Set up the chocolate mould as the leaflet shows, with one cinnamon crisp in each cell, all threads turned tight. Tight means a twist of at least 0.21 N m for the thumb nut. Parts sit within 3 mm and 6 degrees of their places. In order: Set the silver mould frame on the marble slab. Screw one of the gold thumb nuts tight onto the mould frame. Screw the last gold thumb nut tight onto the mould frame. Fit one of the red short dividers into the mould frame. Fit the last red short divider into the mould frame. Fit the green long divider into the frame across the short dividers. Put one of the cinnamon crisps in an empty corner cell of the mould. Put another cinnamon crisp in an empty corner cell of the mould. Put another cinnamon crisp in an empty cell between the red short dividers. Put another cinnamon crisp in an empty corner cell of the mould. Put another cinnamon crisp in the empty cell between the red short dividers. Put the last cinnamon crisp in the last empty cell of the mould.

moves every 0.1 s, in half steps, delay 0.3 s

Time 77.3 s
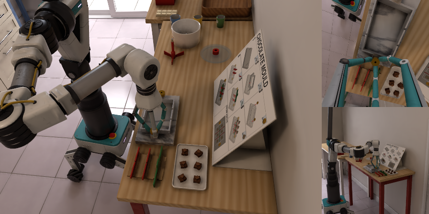C548 R476699403500600500586500448021t500483698i515509699m486509699e393632365

R498494504500634500500e497496500
R498494504500634500500
R498494504500630500500
R498496504499612498500
R498494504499588498500
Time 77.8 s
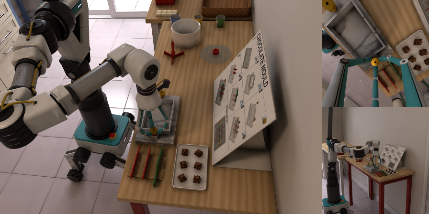C548 R476699403500600500505500400021t500483698i515509699m486509699e393632365

R498494504499554498500
R498494504500526500500m514486493
hold
hold
hold
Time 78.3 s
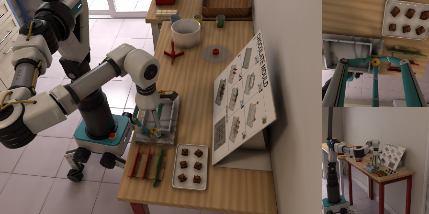C548 R476699403500600500442500419021t500483699i515509699m486509699e393633365

hold
R500496503t500510497i488492496m511489495
R500496503500498500500t500504499i495497498m504496498
R500496503500480500500t500499500i501500500m499500500
R500496503500454500500t500499500i501501500m499501500
R498496504500420500500t500498500i502500500m499501500e494496499
R498496504500394500500t500498500i502500500m499501500
R498496504500376500500t500498500i502500500m498501500
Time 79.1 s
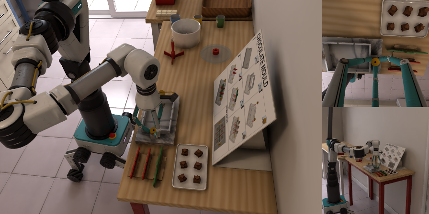C548 R476699403500600500445500416024t500482699i516510699m484509699e393633365

R498498501500370500500
R498498501500366500500t500499500i502501500m498501500
R498498501500366500500t500499500e494496499
R498496501500366500500t500498500m498501500
R500496503500368500500
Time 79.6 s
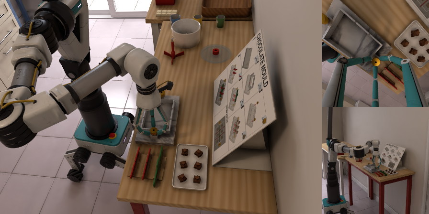C548 R476698403500600500522500403029t500479699i518511699m482510699e393633365

R500498503500368500500
R500498503500366500500
R498498501500366500500
R497498502500366500500
R498496501500366500500e497498500
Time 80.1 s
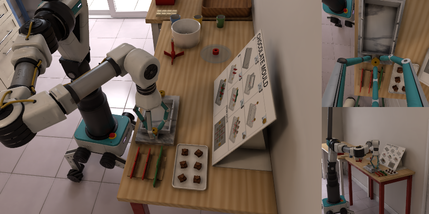C548 R476698403500600500593500464033t500477699i520512699m480512699e393633365

R498498504500366500500
R500496503500366500500
R500496503500368500500
R498498501499368498500
R500498503499366498500e494498499
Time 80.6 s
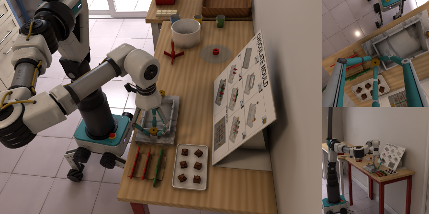C548 R476698403500600500582500557033t500477699i520512699m480512699e393633365

R498498504499366498500
R498496504500366500500
R498496504498366501500
R498498501498366501500
R498498501500366500500e494498499
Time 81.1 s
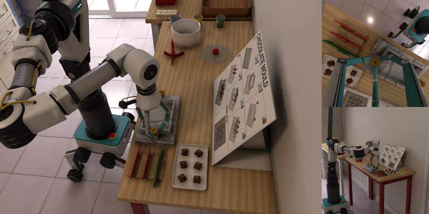C548 R476698403500600500498500600033t500477699i520512699m480512699e392633365

R498498501500368500500
R500496503500368500500
R500496503500368500500
R500498503500366500500
R497498502500370500500t500501500i498499500m501499500
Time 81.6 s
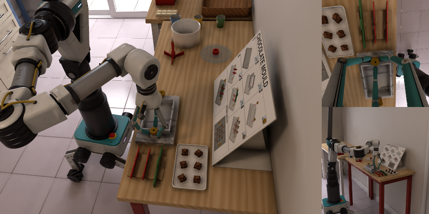C548 R476698403500600500416500555033t500477699i520512699m480512699e393633365

R497498502500388500500t500504500i496498500m503498500e494498499
R500496503500416500500
R500496503500468500500t500503500i497498500m503498500
R500498503500520500500t500499500i499499500m501500500
R498498504500570500500t500504499i494496498m505497498
